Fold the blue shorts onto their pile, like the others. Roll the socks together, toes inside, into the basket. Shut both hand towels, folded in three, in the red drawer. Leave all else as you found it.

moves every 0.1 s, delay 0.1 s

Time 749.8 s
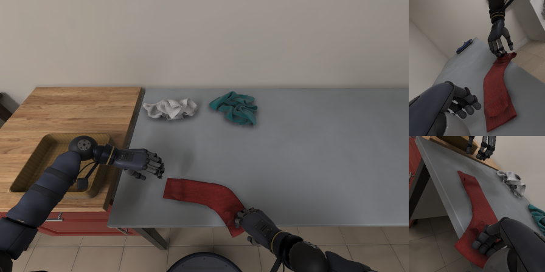C552 R532671283489598514440482578036t515522624i520573625m504573626r488573622l472575609e621606221 L454656324534594500406534501050t515485624i521421626m504421625r488421622l472418609e391619254 E500552

R501504498513500509500
R501505499513500510500
R501505499512500510500
R501505498512500509500
R501506498512500509500
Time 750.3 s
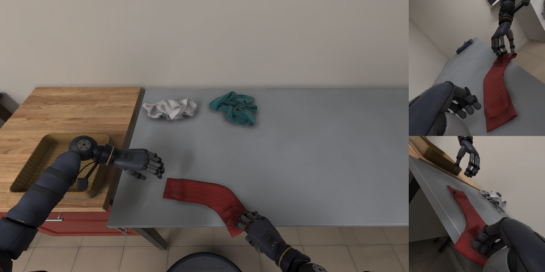C552 R531672284473590535445456571035t515522624i521572625m504572626r488573622l472575609e611607200 L454656324534594500406534501050t515485624i521421626m504421625r488421622l472418609e391619254 E500552

R502507498512500509500
R501506499512500509500i500501500e441513474
R500505500512500509500
R500505500512500510500i499500500 L500500500
R500505501513500510500
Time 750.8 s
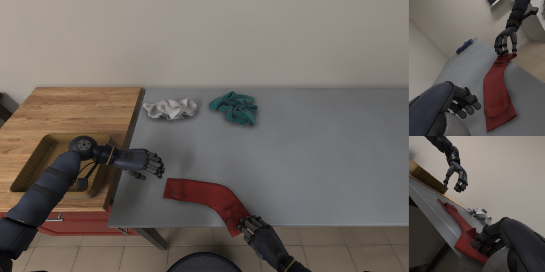C552 R532675283457571555456430557036t515522624i521573625m504573626r488573622l472575609e576615181 L454656324534594500406534501050t515485624i521421626m504421625r488421622l472418609e391619254 E500552

R499505502513500510500m500499499e483515510
R499504502512500510500e494514514
R499504502512500509500e499514517
R499505502512500509500e501515520
R499504502511500509500e501514520
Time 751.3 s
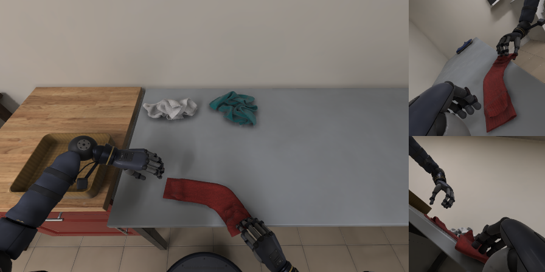C552 R531676284447550569470413539035t515522624i521572625m504572625r488573622l472575609e571621187 L454656324534594500406534501050t515485624i521421626m504421625r488421622l472418609e391619254 E500552

R500502501507500505500e501509513
R500501501
hold
Rm500500501
R500500500500500501500t500502500i500497500m500498500r500497500l500497500
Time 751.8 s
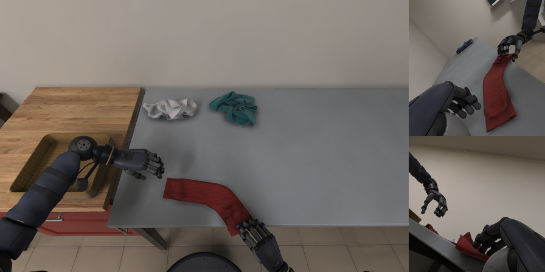C552 R531677285444537574477407529035t515522624i521572625m504572625r488573622l472575609e572625192 L454656324534594500406534501050t515485624i521421626m504421625r488421622l472418609e391619254 E500552

R498499502501500502500t500505500m500499500r500494500l500494500
R497499503502500502500t500502500m500497500r500497500l500497500e503503506
R499499502502500501500t500505499i500497499m500498500r500495500l500495500
R501498500t501514496i500492498m500495499r500496500
R501496499t500503500i500496500m500495500
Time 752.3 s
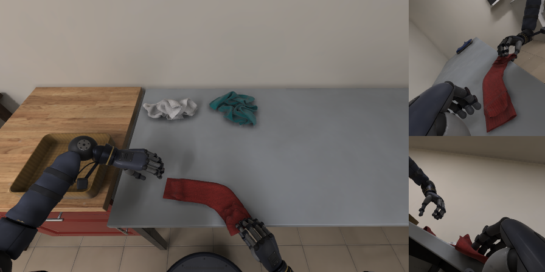C552 R530676286443534575479406527023t516530623i521567624m504569625r488567622l472568609e572626194 L454656324534594500406534501050t515485624i521421626m504421625r488421622l472418609e391619254 E500552

R500496499r500496500l500497500
R500497499t499497502i500498501m500496500
R501497499t499501501i500496500m500495500r500495500l500496500
R501497499i500496500m500495500
R501497499t500504500i500495500m500495500r500494500l500495500
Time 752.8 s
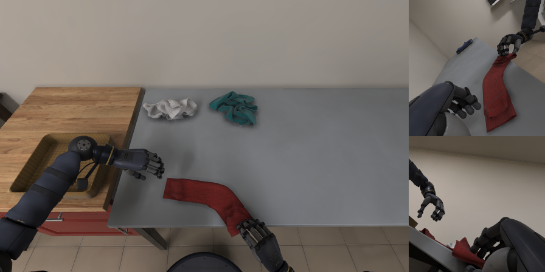C552 R530674285443534575479406527016t515531624i521562625m504562625r488561622l472563609e573625192 L454656324534594500406534501050t515485624i521421626m504421625r488421622l472418609e391619254 E500552

R500497499t500504500m500495500r500494500l500495500
R500497499t500504500i500495500m500495500r500494499l501495500
R500497500t500504500i500495500m500495500r500493499l501495500
Rt500504500i500495500m500494500r500494500l500495500
Rt500505500i500494500m500494500r500495500l500495500
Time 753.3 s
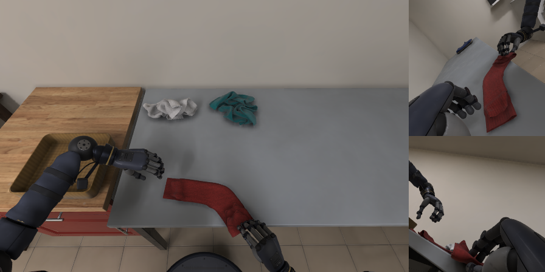C552 R530672285443534575479406527005t515535625i521556626m504555626r487552622l473555609e573624191 L454656324534594500406534501050t515485624i521421626m504421625r488421622l472418609e391619254 E500552

Rt500506499i500493499m500493499r500495500l500495500
R500499499t500508499i500492498m500492498l500495500
Rt501510498m500495498
Rt502524491i499486495m501492496
Rt504537482i498479491m502488493
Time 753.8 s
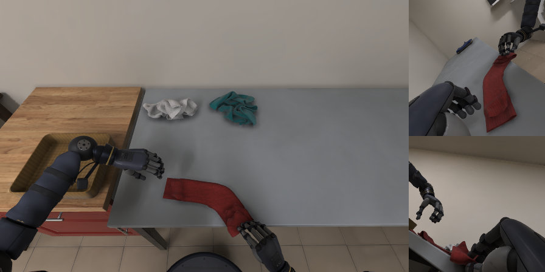C552 R530672285443534575479406527002t515536626i521553626m503553627r487549623l472549609e574624191 L454656324534594500406534501050t515485624i521421626m504421625r488421622l472418609e391619254 E500552

Rt505541479i498476489m502486492
hold
hold
hold
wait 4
R501501500496500498500t504537481i499479490m497487493r501498499l500501500
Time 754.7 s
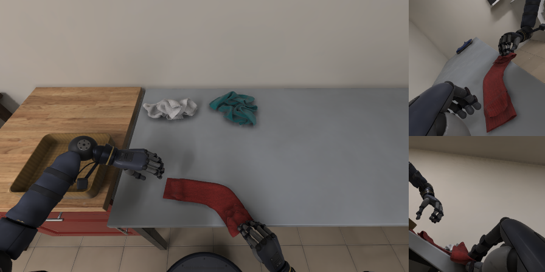C552 R530672285443534575479406526001t515537625i520553626m508552627r487549623l472549609e574624191 L454656324534594500406534501050t515485624i521421626m504421625r488421622l472418609e391619254 E500552

R501502500493500495500t502524490i500488494m497492495r501501499l500504500
R501502499491500493500t501503498i501505500m498506499r501505498l500511500
R501502498489500492500t500502499i500501499m501502498r500505499l500506500
R501501498488500491500t500493499i499510499m500509498r500511499l500510500
R502500499488500490500t500497500i499503499m500503499r500507499l500504500
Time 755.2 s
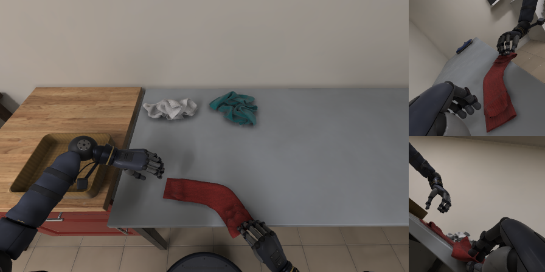C552 R531673284448553567467415542008t515535625i521558626m504559626r487557622l472558609e579618186 L454656324534594500406534501050t515485624i521421626m504421625r488421622l472418609e391619254 E500552

R502499498487500490500t500489499i499512498m500511499r501513499l500509500
R501498498487500491500t500496500i500503500m501506499r500505500l500505500
R501498499488500491500t500491500i501508500m501512499r500508501l500509500
R501498498488500490500t500495500i501504500m500505500r500503501l500507500
R502498498489500491500t500494500i500505500m499503501r500505500l500508500
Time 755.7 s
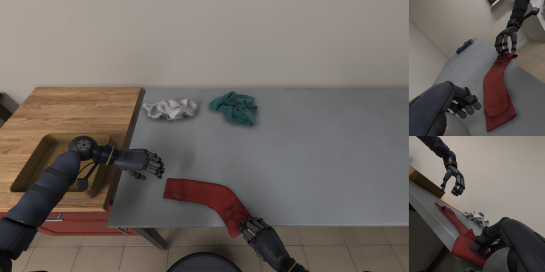C552 R532674282460576551453435560031t515525624i521569625m505573624r488570622l472570609e591610184 L454656324534594500406534501050t515485624i521421626m504421625r488421622l472418609e391619254 E500552

R501498499491500493500
R500497501495500496500
R499496502498500498500
R498496503498500499500
R496496504498500499500
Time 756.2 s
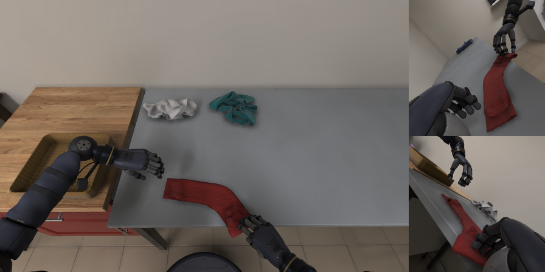C552 R532672283467584543449445566036t515522624i521572625m504573625r488573621l472575609e600608189 L454656324534594500406534501050t515485624i521421626m504421625r488421622l472418609e391619254 E500552

R495497506499500499500
R495498507498500499500
R494499508498500498500
R494500508
R496502505499500499500
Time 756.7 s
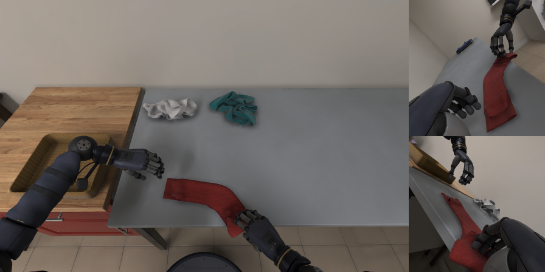C552 R529671286469586541447449568036t515522624i521572625m504573625r488573621l472575609e604610195 L454656324534594500406534501050t515485624i521421626m504421625r488421622l472418609e391619254 E500552

R499505502
R500506500
R500506499501500501500
R502505497503500502500
R504504495504500503500
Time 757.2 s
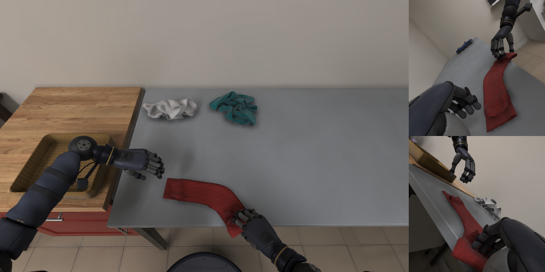C552 R529674286468585542448447567036t515522624i521572625m504573625r488573621l472575609e601612194 L454656324534594500406534501050t515485624i521421626m504421625r488421622l472418609e391619254 E500552

R505503493503500503500m501499500
R506503492503500502500
R506502493503500502500m501498500
R505502494502500502500m500497500
R503503497505500504500
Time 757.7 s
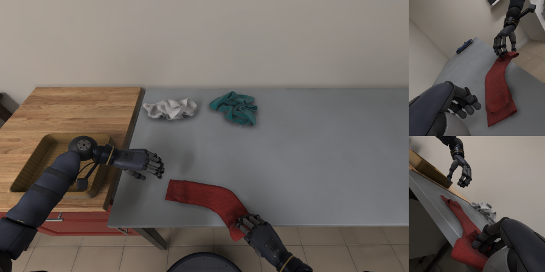C552 R532674283464580547451441564037t515521624i521573625m505574626r488573621l472575609e595610187 L454656324534594500406534501050t515485624i521421626m504421625r488421622l472418609e391619254 E500552

R501504499509500507500e470509488
R500504499511500509500m500497499e467512491
R500504500512500509500e473512498
R501505501512500509500
R500505501511500509500
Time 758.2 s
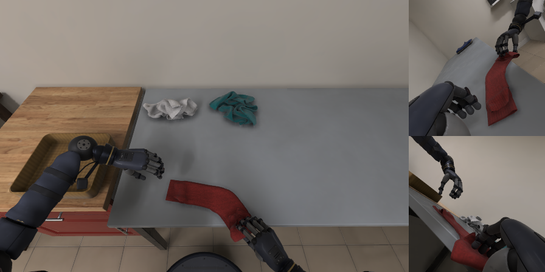C552 R531676284452562562462422549036t515521624i521572625m504572625r488573621l472575609e581616185 L454656324534594500406534501050t515485624i521421626m504421625r488421622l472418609e391619254 E500552

R500504501511501509500
R499504501511500509500
R499505501511500509500
R499504502511500508500t500502500i500498500m499497500r500497500l500497500
R498502504508500506500t501506499m500499500r500494500l500494500
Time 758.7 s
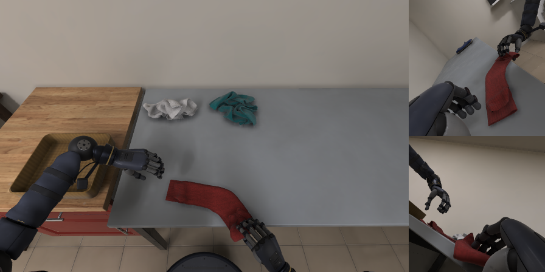C552 R531677284444539573476408531035t515522624i521572625m504571625r488572621l472575609e573624192 L454656324534594500406534501050t515485624i521421626m504421625r488421622l472418609e391619254 E500552

R497499505504500504500t500503500i500498500m500497500r500497500l501497500e499507509
R498498502t500504500i500498500m500498500r500495500l501496500e503502504
R500497500t501513497i500492499m500496499l500497500
R501497499500500500500t500503500i500496500m500496500l500497500
R501497499t500501501i500496500m500496500r500496500l500496500
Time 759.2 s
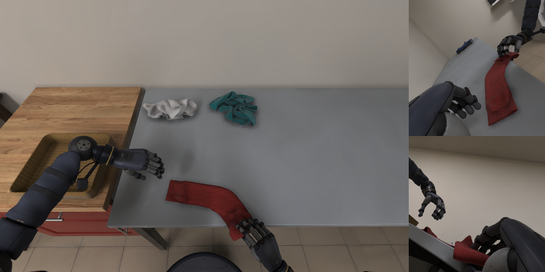C552 R530675285443534575480406527018t516533623i521565625m504567625r487566622l472568609e573625193 L454656324534594500406534501050t515485624i521421626m504421625r488421622l472418609e391619254 E500552

R500497499t499498502i500497501m500496501
R500497499t500504499i500497499m500498499r500496500l500496500
R501496499t502520493i500489497m500494498r500495500l500496500
R501496499t504532486i499483494m500490497r500495500l500495500
R501497499t503528486i499484494m500491497l500497500
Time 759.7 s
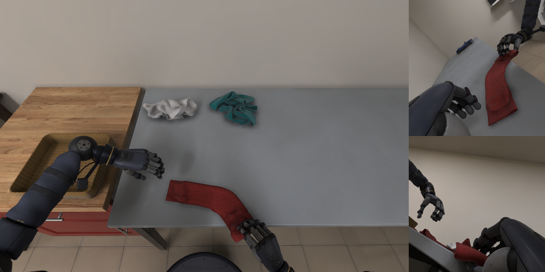C552 R530674285443534575480406527003t516542621i521560624m504561624r487560622l472562609e574624192 L454656324534594500406534501050t515485624i521421626m504421625r488421622l472418609e391619254 E500552

R501497500t503523489i499484494r500498500l500498500
R500498500t503523488i500483493m501493497r500498500l500499500
Rt503523488i500482493m501492497r500498500l500498500
Rt503524488i500481493r500498500l500498500
R500499500r500498500
Ri499480493m500491497l500498500
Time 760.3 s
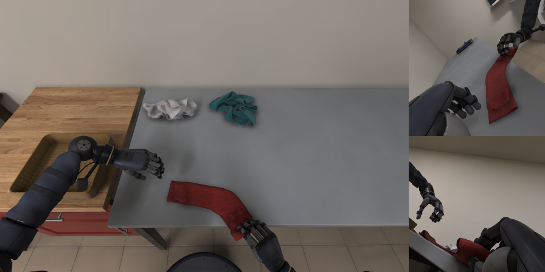C552 R530673285443534575480406527002t517544621i522561625m504560624r487556622l472558609e574624191 L454656324534594500406534501050t515485624i521421626m504421625r488421622l472418609e391619254 E500552

R500499500t502525487r500498500
Ri498479492m500490496
Rt503526486r500498500l500499500
Ri500478491m501490496l500499500
Rr500498499
Rt503527486l500499500
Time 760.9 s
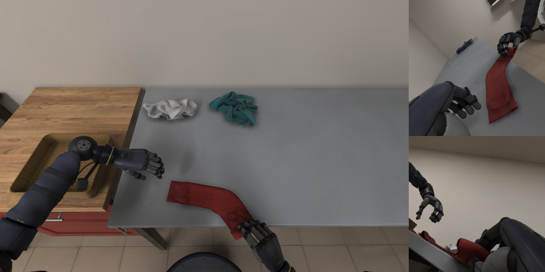C552 R530672285443534575480406527001t517543622i524560626m504559625r487554622l472556609e574624191 L454656324534594500406534501050t515485624i521421626m504421625r488421622l472418609e391619254 E500552

Ri494480492
Rm500489495r500499500l500499500
hold
Rt504527486i497478491r500498500l500499500
hold
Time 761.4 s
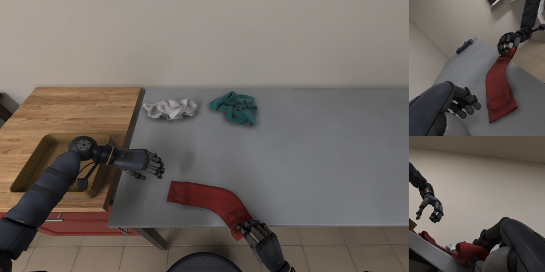C552 R530672285443534575480406527000t515544622i521560626m503558625r487553622l472555609e574624191 L454656324534594500406534501050t515485624i521421626m504421625r488421622l472418609e391619254 E500552

R500499500499500499500
R500497500496500497500t505528485
R500495500494500495500l501499500
R500493501492500493500
R499492501489500492500
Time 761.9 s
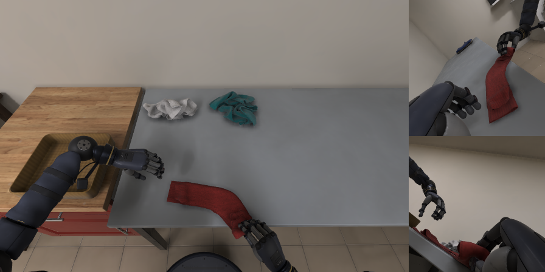C552 R530671285445542572474409533000t514544622i516560626m503558625r487552622l472554609e577620187 L454656324534594500406534501050t515485624i521421626m504421625r488421622l472418609e391619254 E500552

R498492501488500491500
R498491502488500491500
R499491502487500490500
R499492503487500490500
R498493503487500490500
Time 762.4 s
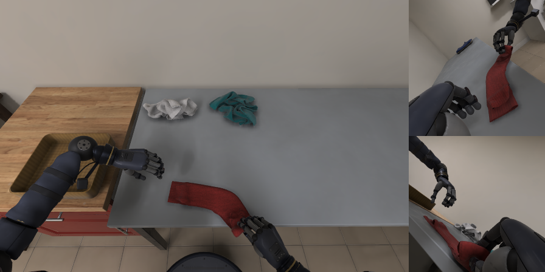C552 R530667286454567558459426553000t515544622i516560626m503558625r487552622l473553609e589612184 L454656324534594500406534501050t515485624i521421626m504421625r488421622l472418609e391619254 E500552

R498494503487500490500
R498494504488500490500
R497494505488501490500
R497495504487501490500
R497495504487500490500
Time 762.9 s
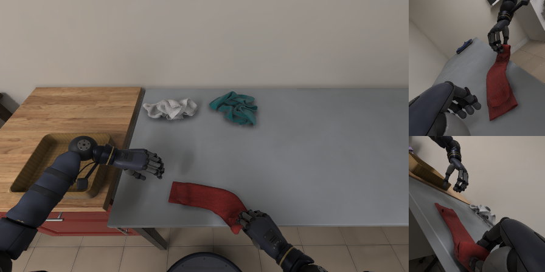C552 R529665287469586540447449568000t515543622i516560626m503558625r487552622l473553609e611607201 L454656324534594500406534501050t515485624i521421626m504421625r488421622l472418609e391619254 E500552

R498496505487500490500
R498497505487500490500
R497497504487500490500i503477491
R496497505487500490500
R496497505487500490500m501490496
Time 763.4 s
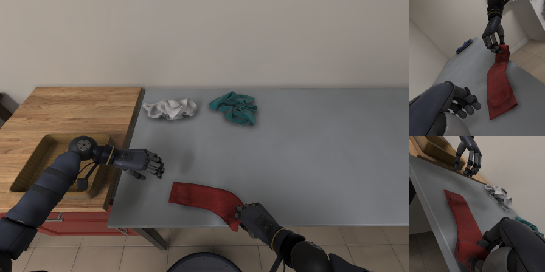C552 R528663289487598517441478577000t515543622i515560626m503557625r487552622l473553609e618610225 L454656324534594500406534501050t515485624i521421626m504421625r488421622l472418609e391619254 E500552

R496498506487500490500
R495498506487500490500m501489495r500499500
R495498506487500490500t505529484
R496499506487500490500
R496500507487500489500
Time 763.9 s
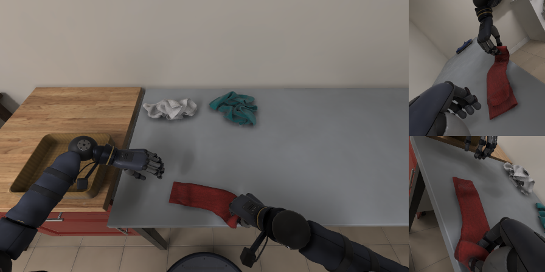C552 R526662291503600495439506579000t515543622i516560626m503556625r487551622l473553609e612618238 L454656324534594500406534501050t515485624i521421626m504421625r488421622l472418609e391619254 E500552

R495501507487499489500
R495502507487499490500
R495502507487500490500l500499500
R495503506487500490500
R495504506487499490500
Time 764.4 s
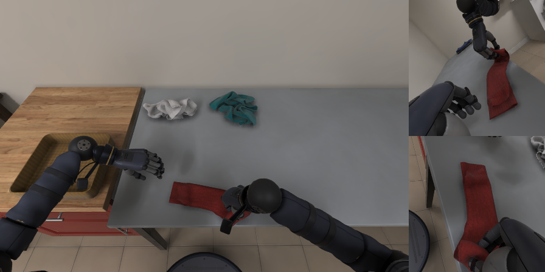C552 R524663294524592469443540572000t515543622i516560626m503556625r487551622l473553609e595627258 L454656324534594500406534501050t515485624i521421626m504421625r488421622l472418609e391619254 E500552

R495505507488499490500i504477490
R495506507488499490500
R496507506488499490500i504477491e479499526
R496508505489499491500e485494527
R497508505491499492500e489493523
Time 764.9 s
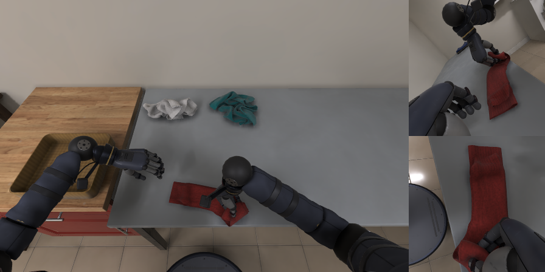C552 R522665296541576449452566558000t517543622i519560626m503555625r487551622l473552609e583627272 L454656324534594500406534501050t515485624i521421626m504421625r488421622l472418609e391619254 E500552

R498507504493499494500t502530484e491494517
R498504502496500496500i497477490r500499500e494496510
Re498498504
Rm502491496
Rt501529484l500499500
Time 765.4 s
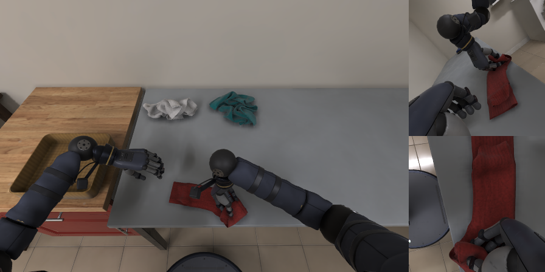C552 R522668297548567443458574552000t519544622i529558626m503555624r487550622l473552609e580625277 L454656324534594500406534501050t515485624i521421626m504421625r488421622l472418609e391619254 E500552

Ri491479491
R500501500
R500500500502500502500t500528485i492480491l500501500
R499498501507500506500t500515493i497486494m500497498r500504500l499504500e515495499
R499497502511500510500t498497500i500496498m500504500r500508500l499509500e524492498
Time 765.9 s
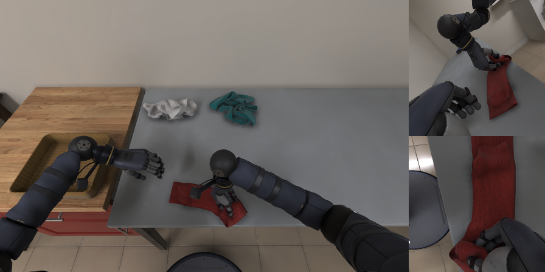C552 R521668297546570445456572554000t518545622i519561627m504554625r487550622l473552609e583624277 L454656324534594500406534501050t515485624i521421626m504421625r488421622l472418609e391619254 E500552

R500497502513500511500t497486502i502502499m500510501r500513500l500512500
R499498501513500511500t496486503i500500499m500507501r500509500l500506500
R498499501513500511500t496483501i500506499m500510500r500509500l500508500
R499500501513500511500t498491501i500504500m500505500l500506500
R499500501513500511500t500494500i500506500m500505500r500506500l501508500
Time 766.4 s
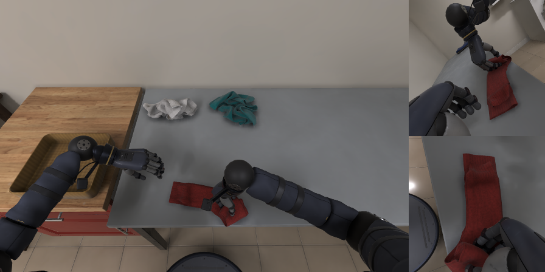C552 R520667299529589465443546568023t515527625i521564625m504566625r487564621l472565609e595623269 L454656324534594500406534501050t515485624i521421626m504421625r488421622l472418609e391619254 E500552

R499500501513500511500i500505500m500503500r500505500l501506500
R499501501512500510500t501497500i500505500m500504500r500505500l500506500
R499501501510500509500t500496500i500504500m500504500r500505500l500505500
R499501502509500508500t500496500i500504500m500505500r500505500l500505500
R499502502508501506500t500496500i500505500m500505500r500505500l500504500
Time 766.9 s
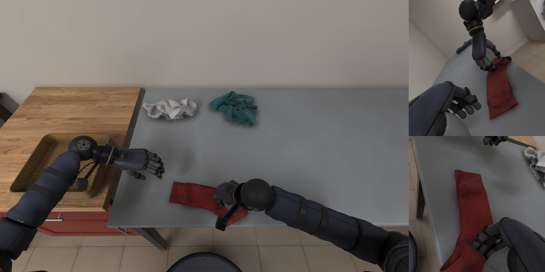C552 R518668301512598486437518575035t515521625i521572625m504572625r487573622l473575610e604621259 L454656324534594500406534501050t515485624i521421626m504421625r488421622l472418609e391619254 E500552

R499502502506501505500t500496500i500505500m500504500r500504500l500504500
R499502502506500505500t500495500i500505500m500504500r500504500l500504500
R498502502506500505500t501494499i500504500m500504500r500504500l500504500
R498502502504500504500t501494499i500504500m500505500r500505500l500504500
R498501502502500502500t501494499i500504500m500504500l500504500
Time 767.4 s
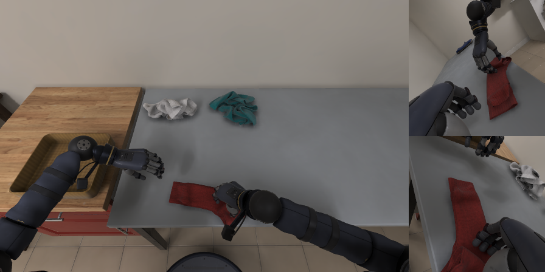C552 R517669303502600498436503577051t515513624i521579625m504579625r487579622l472581610e606620254 L454656324534594500406534501050t515485624i521421626m504421625r488421622l472418609e391619254 E500552

R498501502
R499501501
R500499500501500500500t501499501
R501496499501500501500t501501501
R501492499502500502500
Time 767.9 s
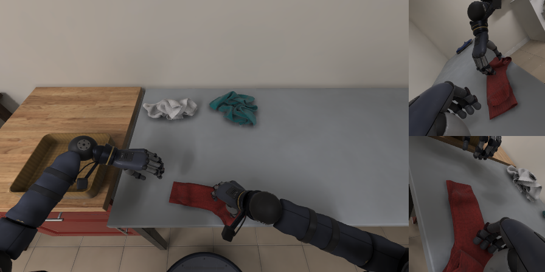C552 R517668303501600500436501577059t515508624i521582625m504582625r487582622l472585610e607620253 L454656324534594500406534501050t515485624i521421626m504421625r488421622l472418609e391619254 E500552

R500488500503500503500t500502500
R500486500504500504500
R500487499505500504500t500502500
R501490498505500503500
R502493497506500505500
